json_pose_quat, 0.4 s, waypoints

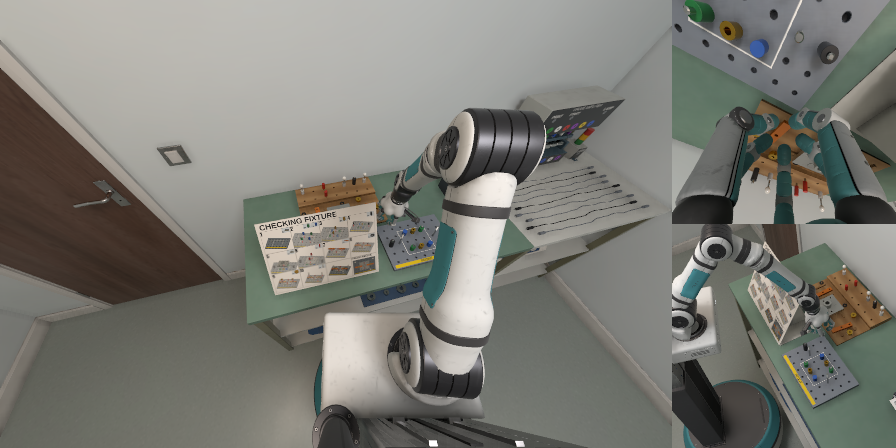R 600 -29 116, 23 5 -97, 16 98 9, 31, tips 0 -23 146, 22 -7 146, 14 19 146, -14 19 147, -22 -7 146. Base. Camera 16 187 861, 59 0 -81, 0 -100 0
{"arm": {"position": [0.600, -0.029, 0.116], "rotation": [0.114, 0.087, 0.989, 0.035], "gripper": 0.031, "thumb": [0.000, -0.023, 0.146], "index": [0.022, -0.007, 0.146], "middle": [0.014, 0.019, 0.146], "ring": [-0.014, 0.019, 0.147], "little": [-0.022, -0.007, 0.146]}, "base": [0.000, 0.000, 0.000]}

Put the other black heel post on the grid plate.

{"arm": {"position": [0.732, 0.028, 0.111], "rotation": [0.141, 0.040, 0.989, 0.029], "gripper": 0.030, "index": [0.022, -0.008, 0.146], "middle": [0.013, 0.019, 0.146], "ring": [-0.013, 0.019, 0.146], "little": [-0.021, -0.007, 0.145]}}
